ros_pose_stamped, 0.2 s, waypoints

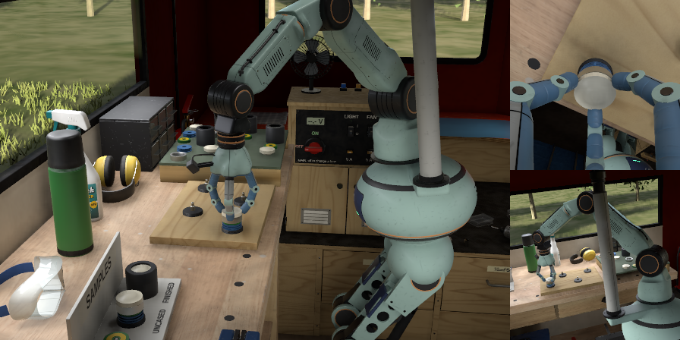R 370 434 71, 0 0 -100, 3 -100 0, 41, tips 0 -28 146, 24 14 146, -25 14 146. Base. Camera 184 1693 609, 10 -94 -33, -99 -11 0
pose: {position: {x: 0.3699, y: 0.4335, z: 0.0715}, orientation: {x: 1.000, y: 0.017, z: 0.002, w: 0.002}}
gripper: {position: 0.0408}
thumb: {thumb_x: 0.0000, thumb_y: -0.0284, thumb_z: 0.1461}
index: {index_x: 0.0241, index_y: 0.0144, index_z: 0.1462}
middle: {middle_x: -0.0249, middle_y: 0.0143, middle_z: 0.1461}
base: {forward: 0.0000, left: 0.0000, turn_left: 0.000}

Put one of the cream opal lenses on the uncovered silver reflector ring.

pose: {position: {x: 0.3699, y: 0.4335, z: 0.0706}, orientation: {x: 1.000, y: 0.018, z: 0.002, w: 0.003}}
gripper: {position: 0.0469}
thumb: {thumb_x: 0.0000, thumb_y: -0.0324, thumb_z: 0.1461}
index: {index_x: 0.0281, index_y: 0.0164, index_z: 0.1462}
middle: {middle_x: -0.0279, middle_y: 0.0163, middle_z: 0.1461}
base: {forward: -0.0001, left: 0.0002, turn_left: 0.000}
